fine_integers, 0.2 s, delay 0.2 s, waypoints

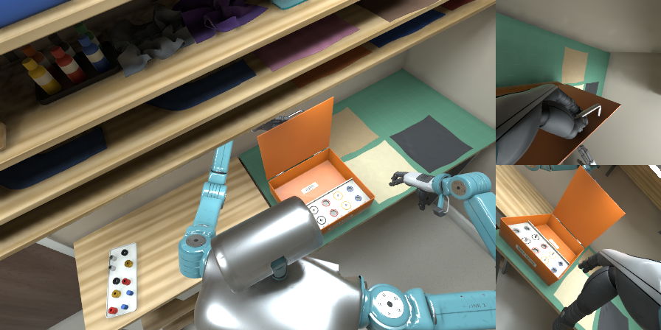R 471 -328 262, 0 0 -100, 63 78 0, 96, tips 15 -12 123, 21 106 124, 4 106 125. L 626 112 385, 11 -97 22, -43 15 89, 0, tips 20 -46 120, 21 -56 126, 5 -41 119. Base. Camera -56 -77 1178, 48 29 -83, 30 -94 -16
47101,-32765,26235,-10480,-29578,-40,9600,1502,-1201,12308,2121,10562,12426,405,10631,12533,62603,11197,38484,13433,-2092,4563,0,2037,-4629,12049,2062,-5582,12551,535,-4057,11863,0,0,0

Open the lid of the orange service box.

47016,-32747,26229,-10620,-29543,-42,9600,1500,-1198,12308,2123,10560,12426,403,10630,12534,62773,11613,38673,13384,-2151,4786,0,1967,-7010,10693,1888,-3136,11353,529,-4050,11931,36,-6,6
